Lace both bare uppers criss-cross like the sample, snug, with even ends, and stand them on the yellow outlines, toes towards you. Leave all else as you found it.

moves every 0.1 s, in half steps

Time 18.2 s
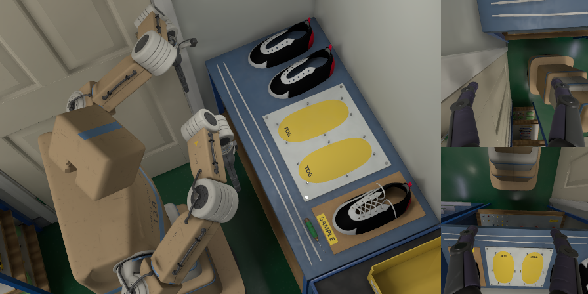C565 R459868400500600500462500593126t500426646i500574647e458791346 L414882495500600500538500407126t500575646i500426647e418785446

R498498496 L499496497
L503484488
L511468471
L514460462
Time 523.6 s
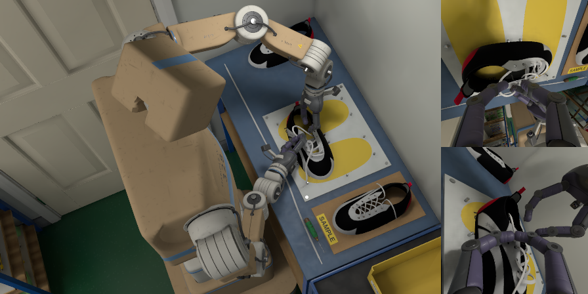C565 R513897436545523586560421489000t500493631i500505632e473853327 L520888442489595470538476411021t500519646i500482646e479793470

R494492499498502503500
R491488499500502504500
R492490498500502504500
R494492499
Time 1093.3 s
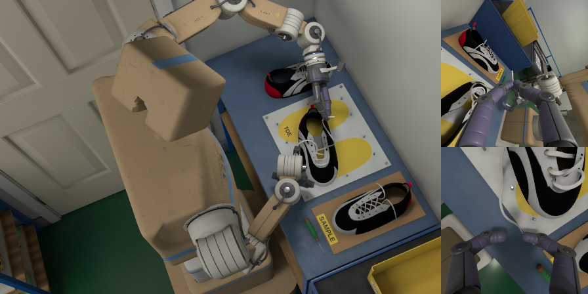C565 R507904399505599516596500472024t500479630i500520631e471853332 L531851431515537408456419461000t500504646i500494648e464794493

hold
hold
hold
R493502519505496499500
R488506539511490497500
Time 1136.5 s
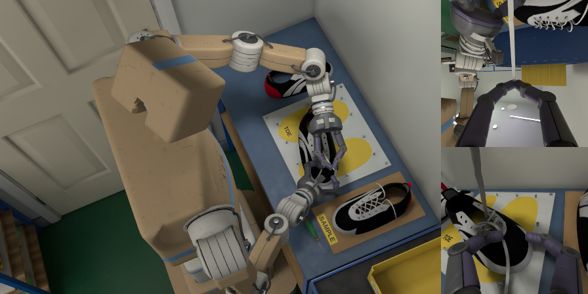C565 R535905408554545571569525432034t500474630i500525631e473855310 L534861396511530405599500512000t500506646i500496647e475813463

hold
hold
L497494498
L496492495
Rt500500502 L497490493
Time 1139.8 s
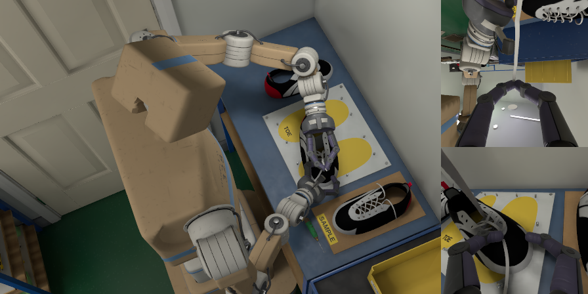C565 R535905408554545571569525432034t500474630i500525631e473855311 L527857394511530405599500512000t500506646i500496647e467821472

L483496501
L492498498500500500500
hold
L497496501
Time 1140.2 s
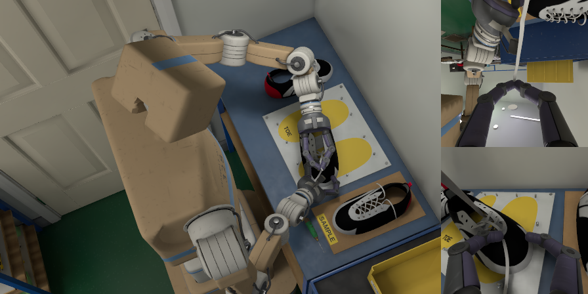C565 R535905408554545571569525432034t500474630i500525631e473855311 L525857394511530405599500512000t500506646i500496647e465823473

hold
hold
hold
L497496498
L496492495
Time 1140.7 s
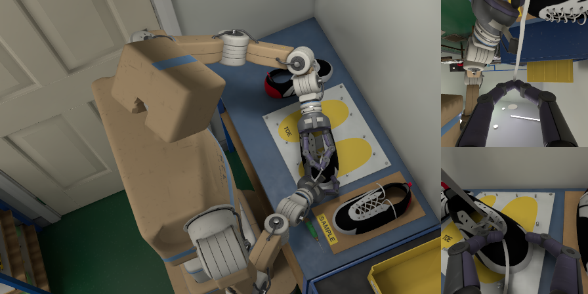C565 R535905408554545571569525432034t500474630i500525631e473855311 L525856394511530405599500512000t500506646i500496647e465823473

L497490493
L497490493
L497490493
L495488492
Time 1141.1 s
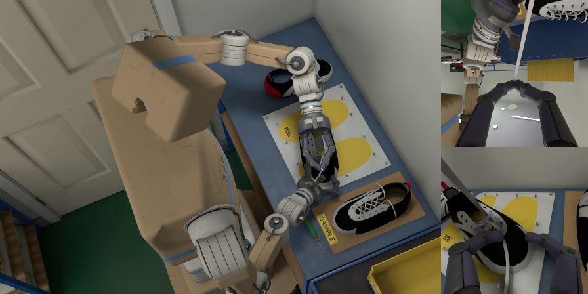C565 R535905408554545571569525432034t500475630i500525631e473855310 L525855393511530405599500512000t500506646i500496647e465823473

L497496498
Rt500499501 L497500501
hold
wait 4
L497500501
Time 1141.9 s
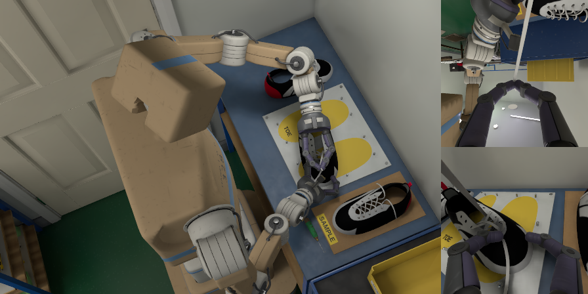C565 R535905408554545571569525432034t500474630i500525631e473855310 L525855393511530405599500512000t500506646i500496647e465823473

L499502502
hold
hold
hold
hold
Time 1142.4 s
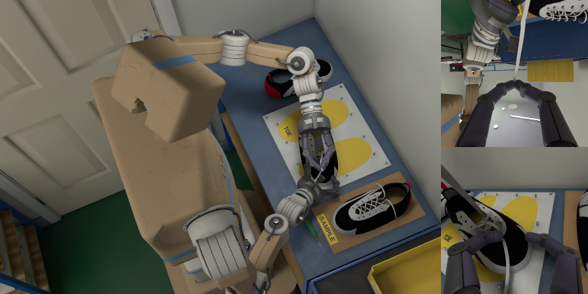C565 R535905408554545571569525432034t500474630i500525631e473855310 L525856394511530405599500512000t500506646i500496647e465823473

R494492491
R489478484
R489468487
R494468494t500501500
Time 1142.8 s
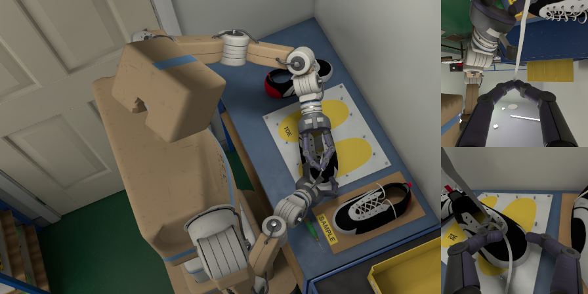C565 R533901406554546571569524432035t500474631i500525631e471854307 L525856394511530405599500512000t500506646i500496647e465823473

R498480499e485502505
Re468504518
Rt500500499e461504525
R498496496499498502500t500505499i500495500e467502520
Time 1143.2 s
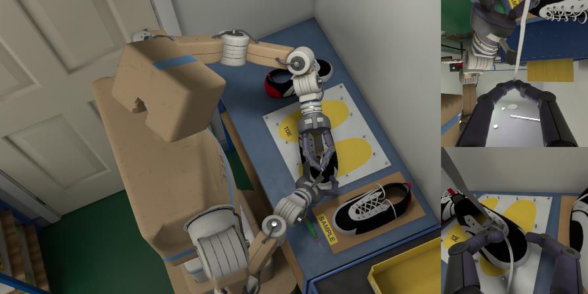C565 R533899406554546571569524432034t500475630i500525631e466855309 L525856394511530405599500512000t500506646i500496647e465823473

R495498478487482511500t500502499i500497499e511498486 L500498500500498500500
R493500458473462517500t500504500i500496500e564492453 L509498501500494500500
R491500443464440513500t500500499i500498499 L528498501500486500500
R488500436461424502500t500502500i500498500 L546498502502476501500
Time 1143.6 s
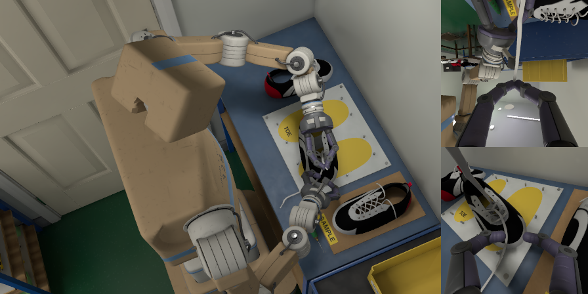C565 R531900398528563573585519451026t500478629i500521630e474853302 L529856394518530406598500518000t500506646i500496647e465823473

R482494437468418476500t500500499i500498500 L556498504502470501500
R474486447479416450500t500501501i500500501 L557496507501470498500
R469480462490420433500t500501500i500498499 L544496506501476498500
R472476476495428424500t500501501i500500501 L524496503501484498500
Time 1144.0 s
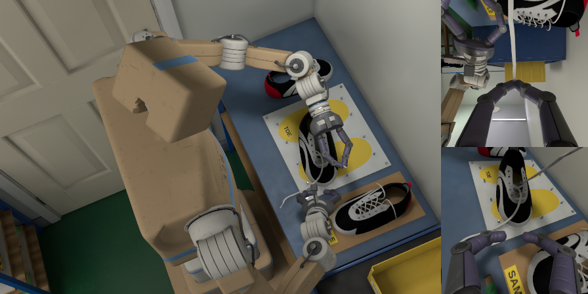C565 R526898389511568573599486498024t500479630i500520630e489847291 L540856395533531411594500535000t500506646i500496647e464826471

R476474490500438416500 L510498504
R479474499505448412500i500501501 L501498503500496500500
R482474506509456409500
R485472509512458404500
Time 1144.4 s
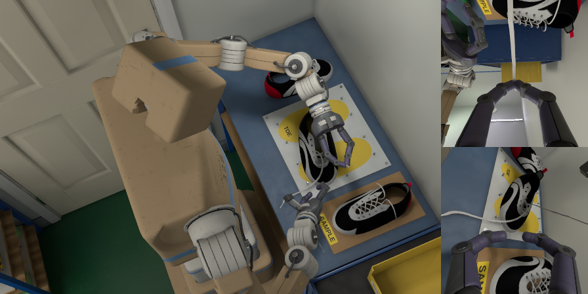C565 R522892389522555581560427533024t500480630i500520631e484845282 L542856395537531412592500539000t500506646i500496647e463827471

R485470512511460401500
R488470512509460400500
R490470513510462396500
R492470514511466394500
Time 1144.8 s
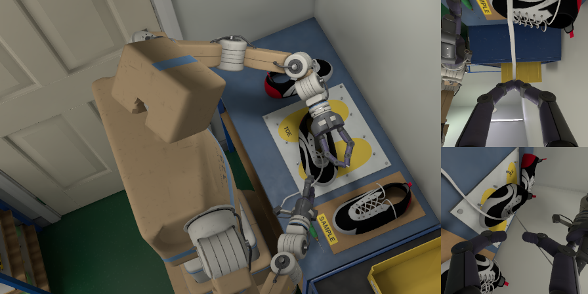C565 R520886392529530591487407535024t500480630i500520631e479844279 L542856395537531412592500539000t500506646i500496647e463827471

R498470515518474398500
R505468515527478399500
R514466516534488402500
R521464515541500406500
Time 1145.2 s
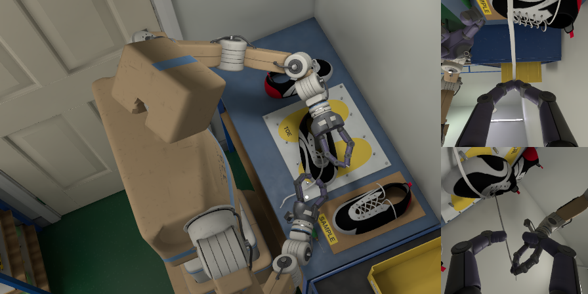C565 R523879395526492596425436516024t500480630i500520631e481847285 L542856395537531412592500539000t500506646i500496647e463827471

R531464514549518420500
R539466512555534440500
R546470509559560468500
R548474506560574494500
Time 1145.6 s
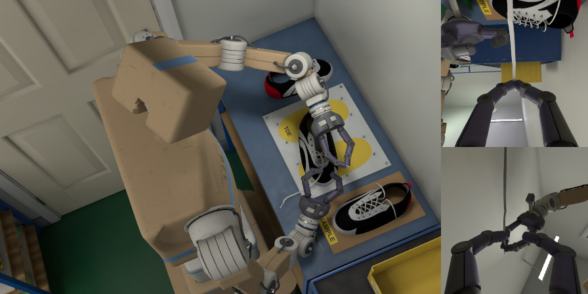C565 R531872396537452580409462519024t500480630i500520631e478854311 L542856395537531412592500539000t500506646i500496647e463827471

R527486505544558508500
R510492504523530509500
hold
hold
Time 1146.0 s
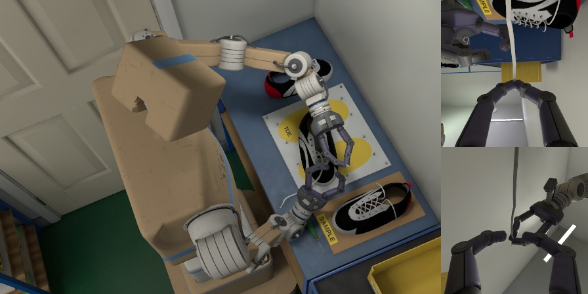C565 R536870396557440556418454534024t500480630i500520631e474852332 L542856396537531412592500539000t500506646i500496647e463827471

hold
hold
hold
hold
hold
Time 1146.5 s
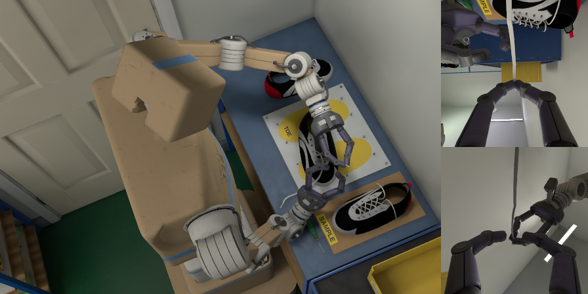C565 R536870396557440556418453534024t500480630i500520631e474852332 L542856395537531412592500539000t500506646i500496647e463827471

L499496497
hold
hold
hold
R511488509499500502500
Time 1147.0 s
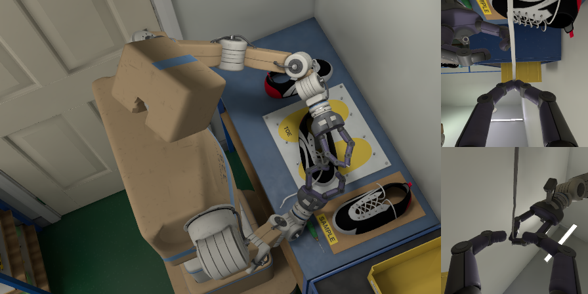C565 R536870396557440556418453534024t500480630i500520631e474852332 L542856395537531412592500539000t500506646i500496647e463826471

R524480519498498503500
R525478525
R519482523
R508490514
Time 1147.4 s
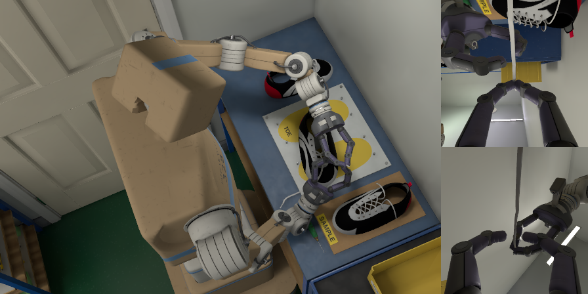C565 R541867401558441557419452533024t500480630i500520631e476852333 L542856395537531412592500539000t500506646i500496647e463826471

R501494505
hold
Rt500505500i500495500
hold
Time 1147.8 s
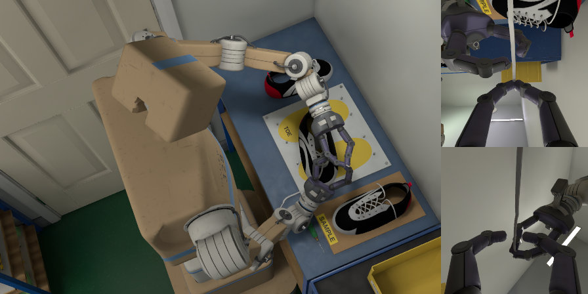C565 R541866402558441557419452533024t500480630i500520631e476852334 L542856395537531412592500539000t500506646i500496647e463826471

Ri500495500
Rt500503500i500494500
Rt500503500i500495500
Rt500503500i500494500
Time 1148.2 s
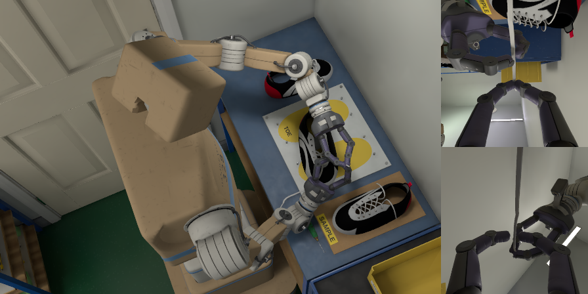C565 R541866402558441557419452534010t500486630i500513631e476852334 L542856395537531412592500539000t500506646i500496647e463826471

Rt500503500i500494500
Rt500504500i500494500
Rt500504500i500494500
Rt500504500i500494500
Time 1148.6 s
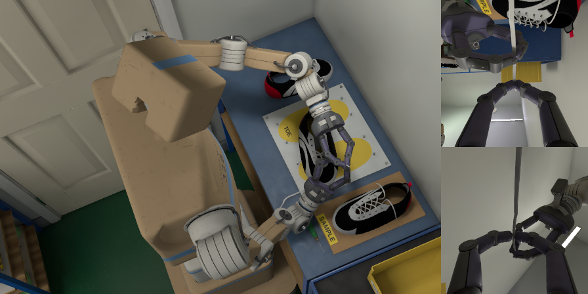C565 R541866402558441557419452534000t500490631i500506632e476852334 L542856395537531412592500539000t500506646i500496647e463826471

Rt500505499i500494499
Rt500505499i500494499
Rt500503498i500495497
Rt500505496i500491494
Rt500507495i500488492
Ri500489493
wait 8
Lt500476485i500535475
Lt500490493i500517488
Lt500506499i500495498
Lt500512500i500486500
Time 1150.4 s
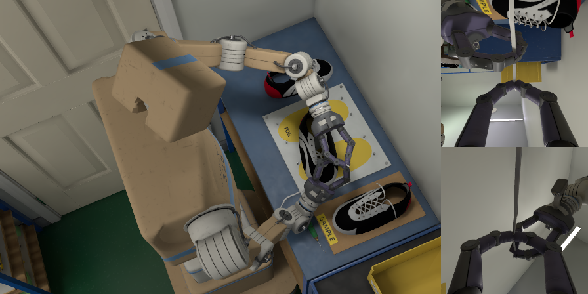C565 R541866402558441557419452534000t500492631i500504631e476852334 L542856395537531412592500539000t500508645i500496645e463826471

Lt500513501i500484501
hold
Lt500502500i500495500
Li500499500
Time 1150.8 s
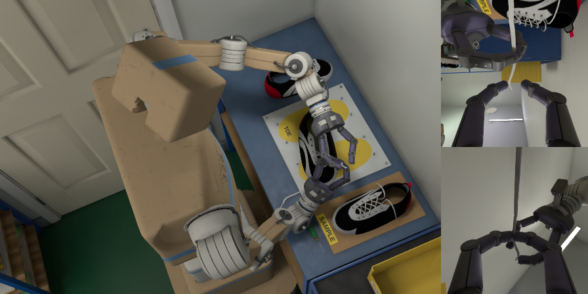C565 R541866402558441557419452534000t500492631i500504631e476852334 L542856395537531412592500539022t500519646i500481646e463826471

Li500501500
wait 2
Le506490506
hold
L493492507e501488517
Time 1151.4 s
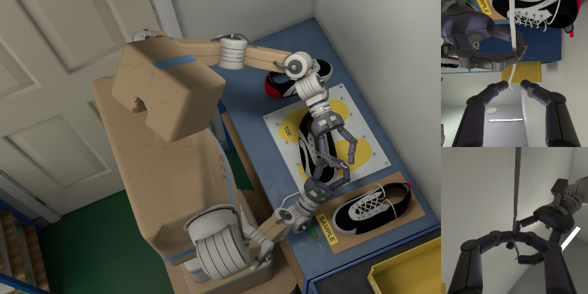C565 R541866402558441557419452534000t500492631i500504631e476851334 L542856395537531412592500538021t500519646i500482646e463825472

L486482519e492490528
R493498500497494501500 L480474532502498497500e482496538
R484502504492484502500 L479474539504496493500e470506538
R465508511480462506500 L483484536513482480500e445528537
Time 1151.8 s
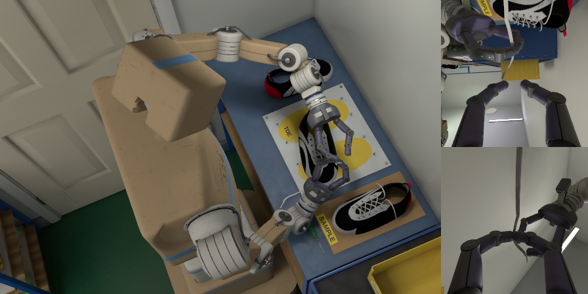C565 R540867402555443561418453531000t500492631i500504631e475853330 L539852401539531413592498540021t500519646i500482646e459825479

R437516522465434516500 L487494529524460461500
R420522524456422534500 L491502527532444456500
R423520514455434559500 L501506536531434472500
R440512506458450577500 L515514549525430494500
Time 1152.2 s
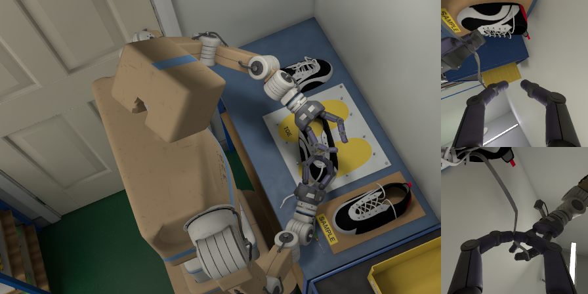C565 R526872408530474592423437507000t500492631i500504631e481852302 L539852409573532439569467565021t500519646i500482646e441837482

R459506498465468589500 L525520555517430518500
R476502490472482595500 L533528558513434536500
R492496483483498600500 L540532557509438555500e569502425
R501492479492508601500 L543530559503448565500e589492393
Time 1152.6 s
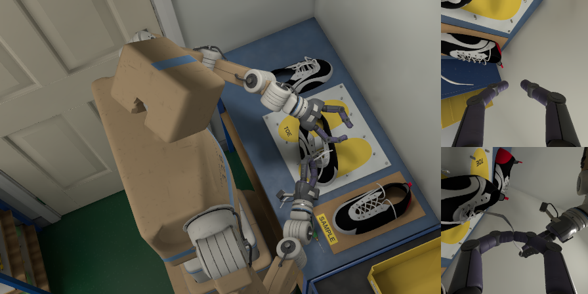C565 R520874406522508597477404513000t500492630i500504631e482849290 L546859422581555480541471586021t500519646i500482646e445841471

R508492479497514597500 L538530556494462567500e598476375
R508494479499516593500 L529534553486476569500
R510494483504520594500 L517542545478492566500
R512494484506522593500 L505544538473506559500
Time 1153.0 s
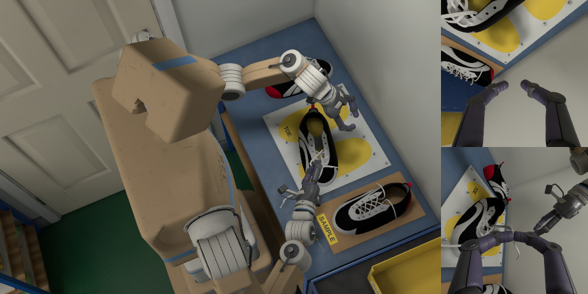C565 R523873402522523595545411511000t500492630i500504631e480848287 L553867434550585487532495595021t500519646i500482646e464832451

R512494488509524592500 L488546535471518548500
R511496490511528593500 L476546535468526537500e552406553
R510500495513530594500 L465542530469536523500e535414561
R509504496515532594500 L459538522472542511500e522430553
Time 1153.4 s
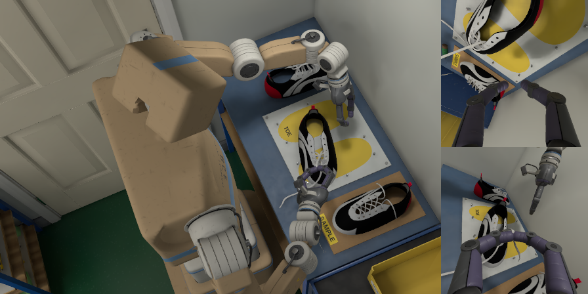C565 R526873399523530593590458491000t500492630i500504631e479848288 L549877441521590462546525585021t500519646i500482646e475814460

R508506502520536594500 L451534512476546502500e503470537
R505510508521540592500 L447528505481548493500e491504518
R500516516527544594500 L457520502486536492500e491518506
R496520526529550595500 L473510502491522495500e494514499
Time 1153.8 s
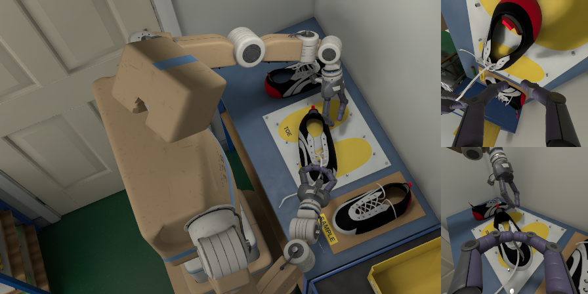C565 R527875400527532591593517467000t500492630i500504631e472851294 L541883443508583446568535565021t500519646i500482646e475812465

R493522531527546582500 L486504501e498506496
R489520533526540565500 L494498499501504498500
R488512530517524529500
R485502528509508494500
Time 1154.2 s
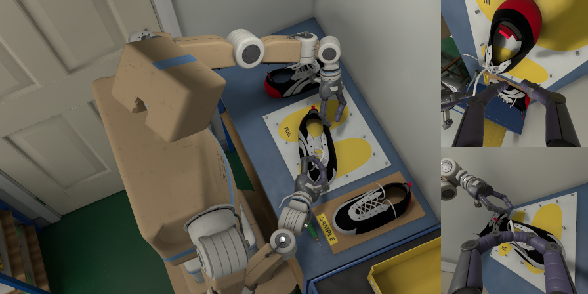C565 R526880408538529588557567453000t500492630i500504631e460854305 L539884443506582443572535559021t500519646i500482646e475812465

R484490526498490457500
R481486524492478429500
R481482524488470413500
R478482524485466406500
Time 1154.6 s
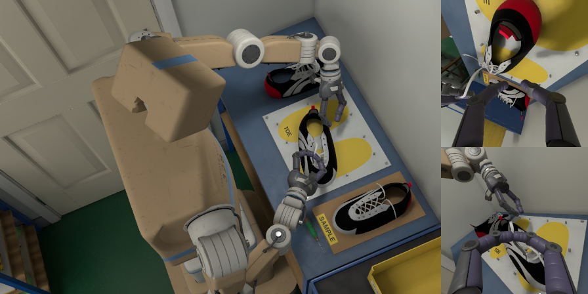C565 R523878413536517592585534460000t500492630i500504631e463854305 L539884443506582443572535559021t500519646i500482646e475812465

R479484527485468413500
R478488529488472424500 L494496499
R475492534490478440500
R472498539494482452500
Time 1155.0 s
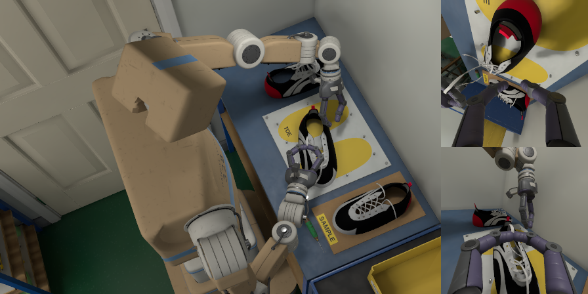C565 R518876420525510596595480477000t500492630i500504631e472854305 L539884443506582444572535559021t500519646i500482646e475812465

R472502539496486465500
R476502532497490475500
R485500521498494485500
hold
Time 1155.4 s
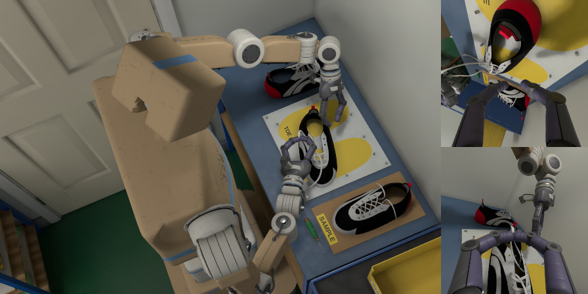C565 R514876427519508598591461485000t500492630i500504631e475854310 L539884443506582444572535559021t500519646i500482646e475812465

hold
hold
hold
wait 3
L492494498
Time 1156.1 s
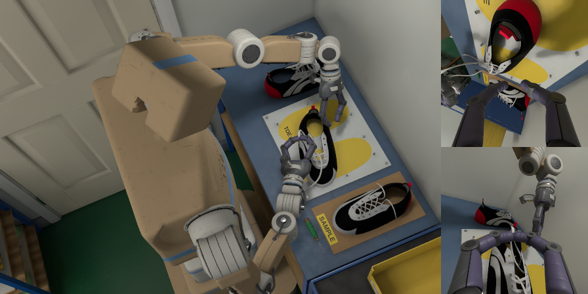C565 R514876427519508598591461486000t500492630i500504631e475854310 L539884443506582444572535559021t500519646i500482646e475812465

hold
hold
hold
R490508501498496492500
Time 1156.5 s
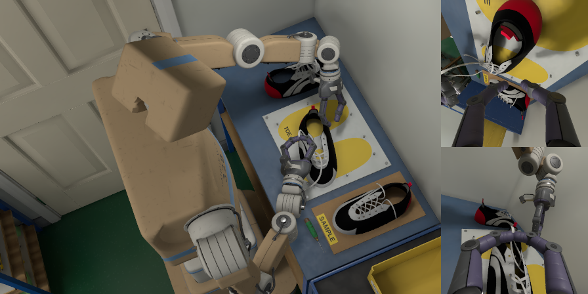C565 R514876427519508598591461486000t500492630i500504631e475854310 L539884443506582444572535559021t500519646i500482646e475813465

R484520504498492485500
R478530505498490480500
R477530507498488480500
R478526505497490482500
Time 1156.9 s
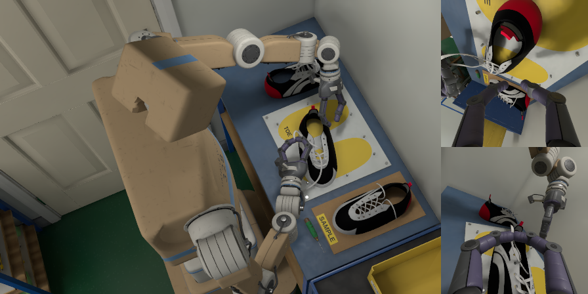C565 R510882428514508599586449492000t500492630i500504631e478854311 L539884443506582444572535559021t500519646i500482646e475813465

R486516503498492487500
R493506500500496493500
hold
hold
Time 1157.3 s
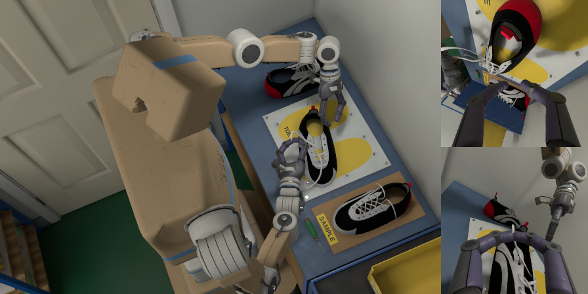C565 R508885429511508599583444496000t500492630i500504631e479854312 L539884443506582444572535559021t500519646i500482646e475813465

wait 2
R502500501
R505502503499500502500
R505500503
R504498500
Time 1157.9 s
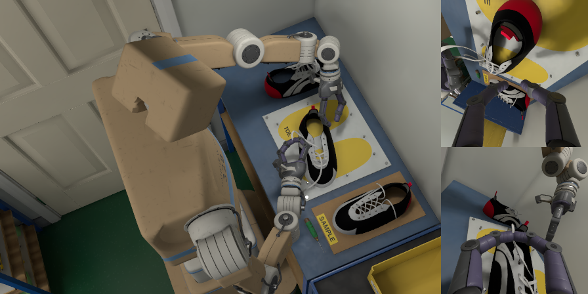C565 R509885429511509599583445496000t500492630i500504631e480853313 L539884443506582444572535559021t500519646i500482646e475813465

hold
hold
hold
R497498498
hold
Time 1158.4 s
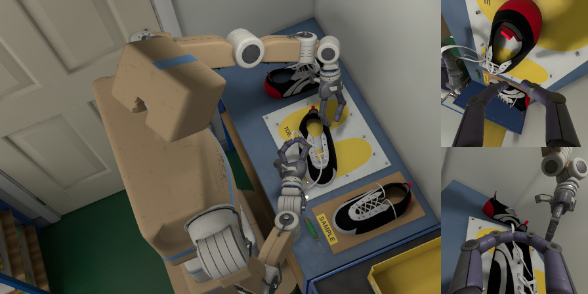C565 R509885429511509599583445496000t500492630i500504631e480853313 L539884443506582444572535559021t500519646i500482646e475813465

R497498498501502498500
R498498499
R498500499
R500502500
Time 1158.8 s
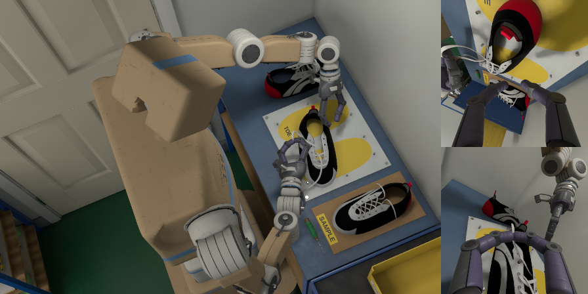C565 R509886429512508599583444495000t500492630i500504631e479853313 L539884443506582444572535559021t500519646i500482646e475813465

R502502501
R502504501
R503506502
R503508502
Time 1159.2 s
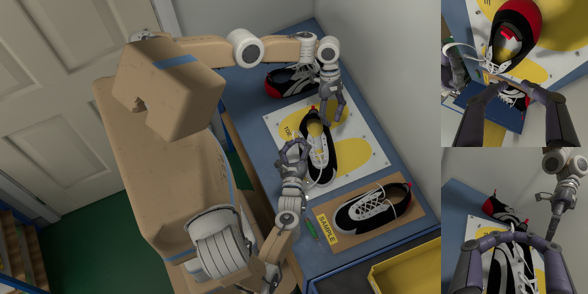C565 R510887430512508599583444495000t500492630i500504631e480853315 L539884443506582444572535559021t500519646i500482646e475813465

R503506502
R503504499
hold
hold
hold
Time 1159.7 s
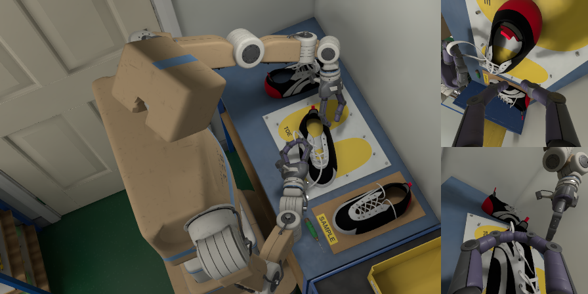C565 R511888430512508599583444495000t500492630i500504631e481853316 L539884443506582444572535559021t500519646i500482646e475813465

R500502500497498498500
R503508499494496494500
R510506495487494490500
R514504492482492484500
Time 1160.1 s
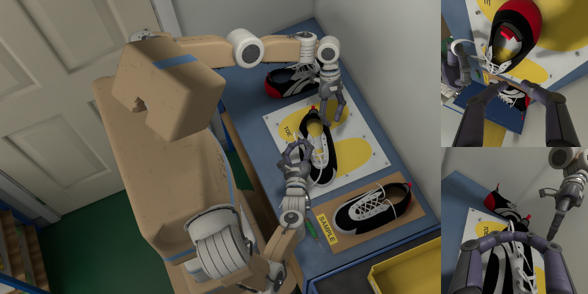C565 R513890429509514599580440501000t500492630i500504631e483853315 L539884443506582443572535559021t500519646i500482646e475813465

R513502494475490480500
R508506498474488477500
R504506500472488476500
R504508500471488475500e541486502
